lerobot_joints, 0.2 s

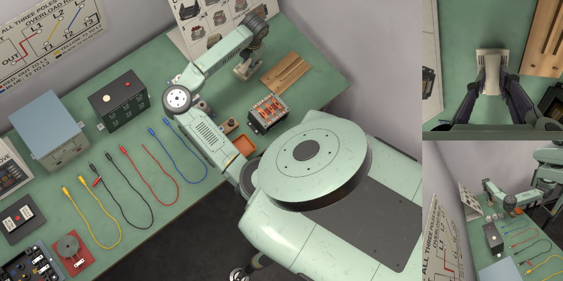R joints 9 94 86 97 86 94 -8, 511 -443 44, 0 0 -100, -99 14 0, 27. Torso joints 618. Base. Camera 180 390 1623, 17 -30 -94, -84 -54 2
{"j1.pos": 8.6, "j2.pos": 93.8, "j3.pos": 85.5, "j4.pos": 97.1, "j5.pos": 85.6, "j6.pos": 94.0, "j7.pos": -8.1, "grip.pos": 23, "t1.pos": 617.8, "forward.pos": 0.0, "left.pos": 0.0, "turn_left.pos": 0.0}

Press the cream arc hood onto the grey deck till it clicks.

{"j1.pos": 8.6, "j2.pos": 94.7, "j3.pos": 84.5, "j4.pos": 96.9, "j5.pos": 84.6, "j6.pos": 94.8, "j7.pos": -8.1, "grip.pos": 14, "t1.pos": 618.0, "forward.pos": 0.1, "left.pos": 0.0, "turn_left.pos": 0.0}
